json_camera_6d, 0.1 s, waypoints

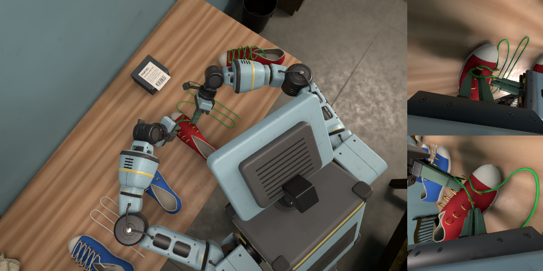R -38 -64 1156, -37 75 55, -14 -63 76, 3. L -113 -22 1134, 39 -8 92, 55 -78 -30, 16. Base. Camera 1175, 1 -19 -98
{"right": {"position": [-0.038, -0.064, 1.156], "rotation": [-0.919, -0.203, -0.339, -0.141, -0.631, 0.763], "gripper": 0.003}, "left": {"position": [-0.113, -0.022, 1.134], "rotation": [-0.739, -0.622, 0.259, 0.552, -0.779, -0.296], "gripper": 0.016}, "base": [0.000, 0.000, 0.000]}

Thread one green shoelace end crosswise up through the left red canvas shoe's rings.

{"right": {"position": [-0.026, -0.063, 1.155], "rotation": [-0.952, -0.154, -0.263, -0.122, -0.599, 0.792], "gripper": 0.000}, "left": {"position": [-0.114, -0.021, 1.134], "rotation": [-0.739, -0.622, 0.258, 0.554, -0.780, -0.292], "gripper": 0.009}, "base": [0.000, 0.000, -0.001]}
